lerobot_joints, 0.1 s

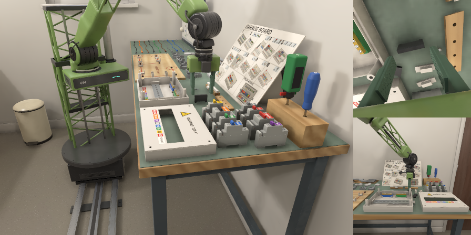R joints -12 43 87 0 50 38, 927 190 45, 0 0 -100, 43 90 0, 62. Torso joints 558. Base. Camera 1594 -394 377, -73 51 -45, 57 82 0
{"j1.pos": -12.4, "j2.pos": 43.2, "j3.pos": 87.0, "j4.pos": 0.1, "j5.pos": 49.7, "j6.pos": 37.7, "grip.pos": 60, "t1.pos": 557.6, "forward.pos": 0.0, "left.pos": 0.0, "turn_left.pos": 0.0}

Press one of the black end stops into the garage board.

{"j1.pos": -12.4, "j2.pos": 43.9, "j3.pos": 88.2, "j4.pos": 0.1, "j5.pos": 47.9, "j6.pos": 37.8, "grip.pos": 60, "t1.pos": 557.6, "forward.pos": 0.0, "left.pos": 0.0, "turn_left.pos": 0.0}
